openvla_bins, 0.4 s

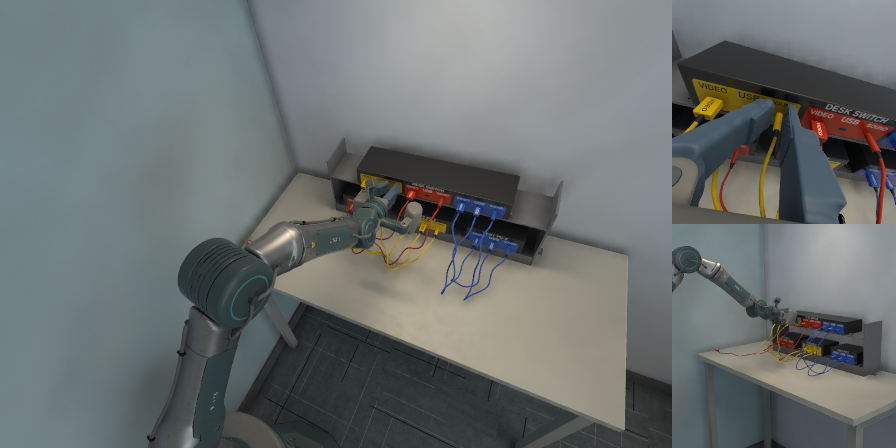R 164 -100 1023, 47 -48 74, 88 31 -37, 14. Base. Camera 945, -13 -63 -77

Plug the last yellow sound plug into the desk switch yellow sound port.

84 119 94 130 124 101 55 128 128 128
